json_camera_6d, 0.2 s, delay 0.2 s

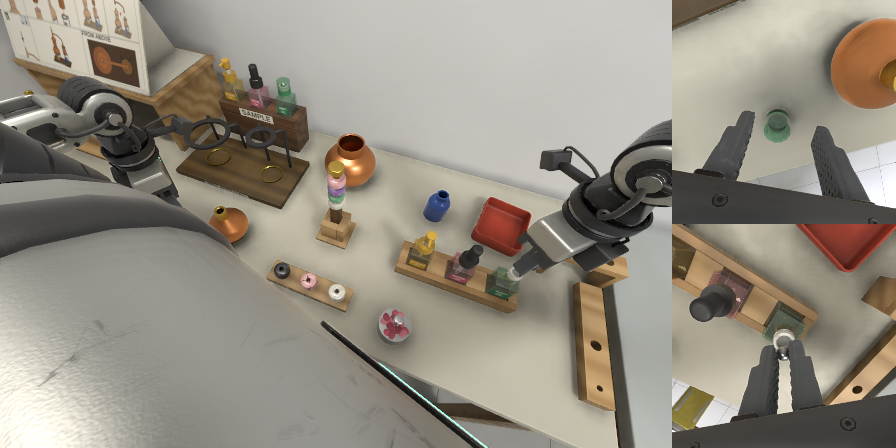R 290 59 414, 0 54 84, 92 -32 21, 11. L -310 -39 534, 0 54 84, 58 69 -44, 51. Base. Head 37 57. Camera 503, 0 -54 -84
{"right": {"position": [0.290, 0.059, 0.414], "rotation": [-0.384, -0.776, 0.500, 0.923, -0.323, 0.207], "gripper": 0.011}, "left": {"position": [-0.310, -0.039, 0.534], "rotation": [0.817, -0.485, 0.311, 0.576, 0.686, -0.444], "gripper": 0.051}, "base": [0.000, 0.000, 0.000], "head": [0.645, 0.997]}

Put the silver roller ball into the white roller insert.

{"right": {"position": [0.290, 0.059, 0.414], "rotation": [-0.384, -0.777, 0.498, 0.923, -0.324, 0.206], "gripper": 0.008}, "left": {"position": [-0.331, -0.020, 0.542], "rotation": [0.742, -0.561, 0.366, 0.670, 0.625, -0.400], "gripper": 0.051}, "base": [0.000, 0.000, 0.000], "head": [0.644, 0.997]}
